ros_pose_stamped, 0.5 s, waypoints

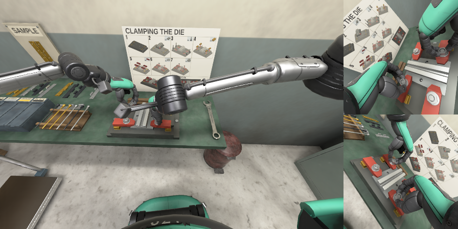R 413 16 83, -1 0 -100, 96 27 0, 11, tips 14 34 123, 24 62 125, 6 59 124, -10 41 57, -21 41 52. L 512 132 84, 0 1 -100, -69 73 0, 12, tips 15 -34 124, 24 -62 125, 6 -60 125, -10 -41 57, -21 -41 52. Base. Camera 143 -8 429, 64 -7 -76, -9 -100 1
right_pose: {position: {x: 0.4134, y: 0.0165, z: 0.0833}, orientation: {x: -0.606, y: -0.796, z: 0.001, w: 0.003}}
right_gripper: {position: 0.0110}
right_thumb: {thumb_x: 0.0144, thumb_y: 0.0341, thumb_z: 0.1235}
right_index: {index_x: 0.0238, index_y: 0.0615, index_z: 0.1248}
right_middle: {middle_x: 0.0055, middle_y: 0.0586, middle_z: 0.1239}
right_ring: {ring_x: -0.0097, ring_y: 0.0410, ring_z: 0.0571}
right_little: {little_x: -0.0214, little_y: 0.0408, little_z: 0.0516}
left_pose: {position: {x: 0.5121, y: 0.1316, z: 0.0841}, orientation: {x: -0.371, y: 0.929, z: 0.003, w: 0.001}}
left_gripper: {position: 0.0122}
left_thumb: {thumb_x: 0.0153, thumb_y: -0.0338, thumb_z: 0.1238}
left_index: {index_x: 0.0236, index_y: -0.0625, index_z: 0.1255}
left_middle: {middle_x: 0.0061, middle_y: -0.0595, middle_z: 0.1247}
left_ring: {ring_x: -0.0097, ring_y: -0.0413, ring_z: 0.0570}
left_little: {little_x: -0.0212, little_y: -0.0406, little_z: 0.0518}
base: {forward: 0.0000, left: 0.0000, turn_left: 0.000}

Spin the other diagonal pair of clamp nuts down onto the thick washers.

right_pose: {position: {x: 0.4136, y: 0.0188, z: 0.0830}, orientation: {x: -0.907, y: -0.421, z: 0.004, w: -0.001}}
right_gripper: {position: 0.0000}
right_thumb: {thumb_x: 0.0174, thumb_y: 0.0469, thumb_z: 0.1195}
right_index: {index_x: 0.0218, index_y: 0.0545, index_z: 0.1228}
right_middle: {middle_x: 0.0057, middle_y: 0.0557, middle_z: 0.1229}
right_ring: {ring_x: -0.0101, ring_y: 0.0436, ring_z: 0.0556}
right_little: {little_x: -0.0213, little_y: 0.0417, little_z: 0.0507}
left_pose: {position: {x: 0.5128, y: 0.1309, z: 0.0841}, orientation: {x: 0.105, y: 0.994, z: 0.001, w: 0.001}}
left_gripper: {position: 0.0000}
left_thumb: {thumb_x: 0.0142, thumb_y: -0.0358, thumb_z: 0.1231}
left_index: {index_x: 0.0235, index_y: -0.0591, index_z: 0.1245}
left_middle: {middle_x: 0.0061, middle_y: -0.0604, middle_z: 0.1251}
left_ring: {ring_x: -0.0103, ring_y: -0.0420, ring_z: 0.0574}
left_little: {little_x: -0.0216, little_y: -0.0413, little_z: 0.0524}
base: {forward: -0.0001, left: 0.0001, turn_left: 0.000}
